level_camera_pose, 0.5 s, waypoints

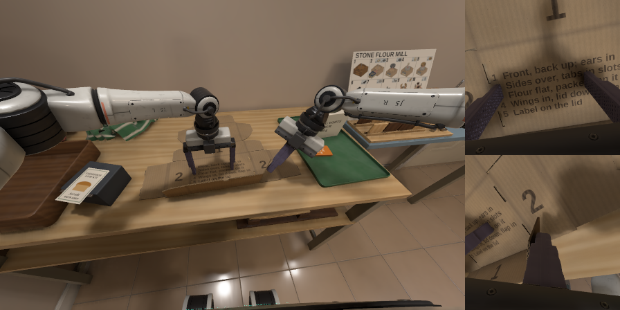R 133 412 338, -42 91 -8, 78 31 -54, 0. L -72 446 364, 0 100 1, 99 0 15, 127. Base. Head -3 46. Camera 461, 0 72 70, 100 0 0
R533603334458591492578531446000 L482612341500600501599500515127 B500500500 E500500

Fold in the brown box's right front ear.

R515602332458591492578531445000 L482616340500600500599500514128
